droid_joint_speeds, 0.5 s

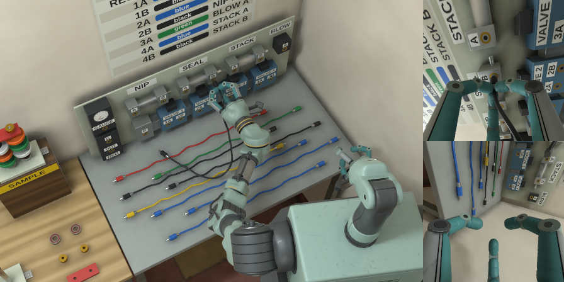R joints -11 17 -14 124 18 -51 43, 464 -163 141, 88 24 -42, 47 -23 85, 41, tips 0 -29 132, 25 15 133, -24 14 132. L joints 30 7 -35 70 -50 -61 123, 713 207 216, 92 39 1, 14 -30 -94, 5, tips 0 11 134, 8 -5 133, -9 -6 134. Torso joints 509. Base. Camera -391 358 1761, 51 -6 -86, -12 -99 -1

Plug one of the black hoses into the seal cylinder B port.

[0.00, 0.00, 0.00, 0.00, 0.00, 0.00, 0.00, 0.71, 0.000, 0.000, 0.000, 0.000, 0.000, 0.000, 0.000, 0.000, 0.000, 0.02, 0.00, 0.01, -0.02, 0.04, 0.02, -0.03, 0.94, 0.000, 0.000, 0.000, 0.000, 0.000, 0.000, 0.000, 0.000, 0.000, 0.000, 0.000, 0.000, 0.000]
